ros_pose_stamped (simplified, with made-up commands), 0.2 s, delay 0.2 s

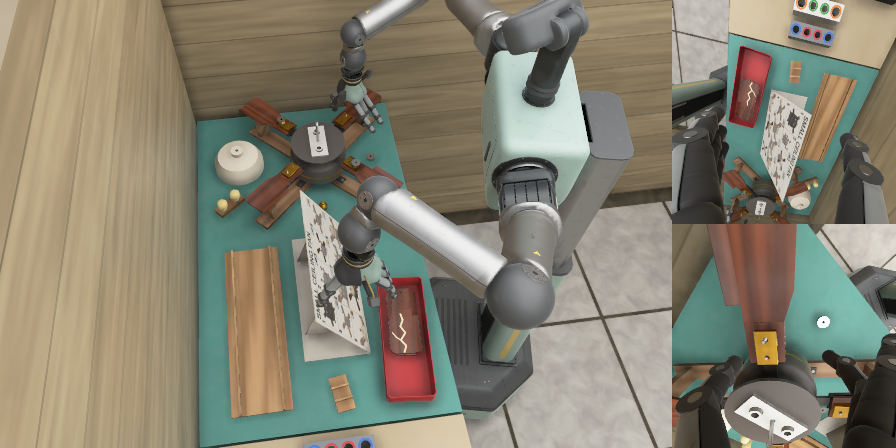R 476 -400 161, 3 2 -100, -87 50 -2, 93, tips 0 -58 146, 23 102 129, 0 52 147, -23 103 129. L 407 381 442, 0 0 -100, 94 35 0, 126, tips 0 76 145, 23 -74 147, 0 -74 147, -23 -74 147. Base. Camera 393 962 1565, 5 -55 -83, -100 -9 0
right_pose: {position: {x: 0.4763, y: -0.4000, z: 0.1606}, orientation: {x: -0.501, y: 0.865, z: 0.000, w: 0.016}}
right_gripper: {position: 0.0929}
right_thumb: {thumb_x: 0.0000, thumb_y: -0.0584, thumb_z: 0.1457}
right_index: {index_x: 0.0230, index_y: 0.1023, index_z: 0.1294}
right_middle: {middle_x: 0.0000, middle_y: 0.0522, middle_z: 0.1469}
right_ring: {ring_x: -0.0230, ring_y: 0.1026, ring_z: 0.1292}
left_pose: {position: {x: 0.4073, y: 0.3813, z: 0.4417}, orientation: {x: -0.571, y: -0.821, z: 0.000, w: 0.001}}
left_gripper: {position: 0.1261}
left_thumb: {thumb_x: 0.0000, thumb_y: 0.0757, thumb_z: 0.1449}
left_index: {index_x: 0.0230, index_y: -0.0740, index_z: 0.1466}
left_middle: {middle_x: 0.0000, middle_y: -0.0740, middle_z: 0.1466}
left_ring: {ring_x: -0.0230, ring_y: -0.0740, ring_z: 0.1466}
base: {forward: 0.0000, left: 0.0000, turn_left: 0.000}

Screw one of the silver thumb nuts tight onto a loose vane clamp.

right_pose: {position: {x: 0.4491, y: -0.3837, z: 0.1690}, orientation: {x: -0.534, y: 0.845, z: 0.012, w: 0.002}}
right_gripper: {position: 0.0652}
right_thumb: {thumb_x: 0.0000, thumb_y: -0.0463, thumb_z: 0.1452}
right_index: {index_x: 0.0230, index_y: 0.1025, index_z: 0.1297}
right_middle: {middle_x: 0.0000, middle_y: 0.0342, middle_z: 0.1469}
right_ring: {ring_x: -0.0230, ring_y: 0.1026, ring_z: 0.1294}
base: {forward: 0.0001, left: -0.0001, turn_left: 0.000}
